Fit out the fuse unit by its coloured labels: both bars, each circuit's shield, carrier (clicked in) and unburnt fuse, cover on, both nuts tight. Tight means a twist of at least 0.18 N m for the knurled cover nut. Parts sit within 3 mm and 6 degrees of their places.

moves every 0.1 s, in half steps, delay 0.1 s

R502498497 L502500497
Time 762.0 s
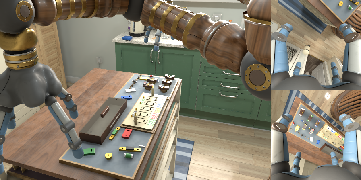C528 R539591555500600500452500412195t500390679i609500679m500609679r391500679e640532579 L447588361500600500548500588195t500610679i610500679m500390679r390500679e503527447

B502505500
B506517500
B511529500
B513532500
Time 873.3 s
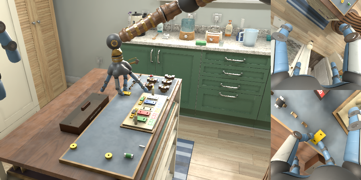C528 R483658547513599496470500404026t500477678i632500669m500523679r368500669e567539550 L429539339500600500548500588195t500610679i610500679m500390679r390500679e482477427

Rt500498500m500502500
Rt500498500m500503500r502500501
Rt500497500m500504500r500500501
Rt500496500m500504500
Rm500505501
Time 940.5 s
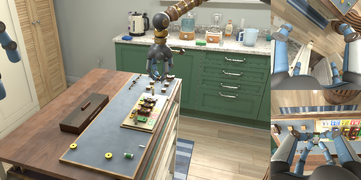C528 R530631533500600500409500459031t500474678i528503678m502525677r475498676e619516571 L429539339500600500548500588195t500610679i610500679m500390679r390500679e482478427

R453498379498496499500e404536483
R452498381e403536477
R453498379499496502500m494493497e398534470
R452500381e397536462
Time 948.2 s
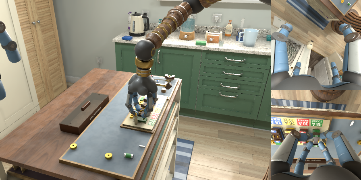C528 R507646476494600499413494451031t500475678i528503677m501525677r474498677e574541553 L429539339500600500548500588195t500610679i610500679m500390679r390500679e482478427

hold
hold
hold
hold
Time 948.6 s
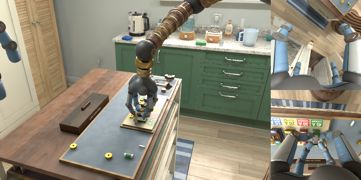C528 R507646476494600498413494451031t500474678i528503677m501525677r474498677e574541553 L429539339500600500548500588195t500610679i610500679m500390679r390500679e482478427

R501498498
R501492498e489490499
R501492498
R501494498
hold
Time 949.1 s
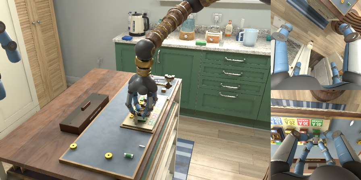C528 R506646476494600498413494451031t500475678i528503677m501525677r474498677e573540553 L429539339500600500548500588195t500610679i610500679m500390679r390500679e482478427

R503496499
hold
hold
hold
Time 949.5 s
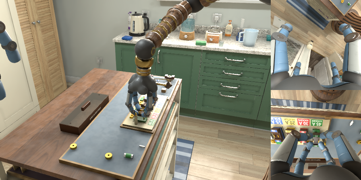C528 R507645476494600499413494451031t500475678i528503677m501525677r474498677e573540553 L429539339500600500548500588195t500610679i610500679m500390679r390500679e482478427

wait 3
R502500497
R502502497
R502506497
R502510497
R502508497
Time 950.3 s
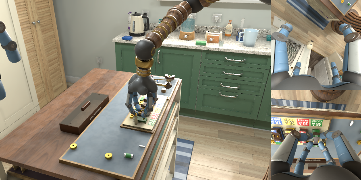C528 R506646476494600499413494451031t500475678i528503677m501525677r474498677e573540553 L429539339500600500548500588195t500610679i610500679m500390679r390500679e482478427

hold
hold
hold
hold
hold
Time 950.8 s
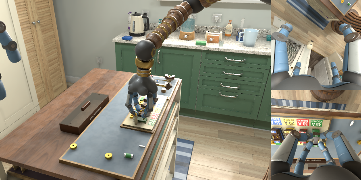C528 R507646476494600498413494451031t500474678i528503677m500525677r474497677e573541553 L429539339500600500548500588195t500610679i610500679m500390679r390500679e482478427

hold
R502502497
R502496497
R502494497t501509495i489490495m494495498r506509497
R502494497
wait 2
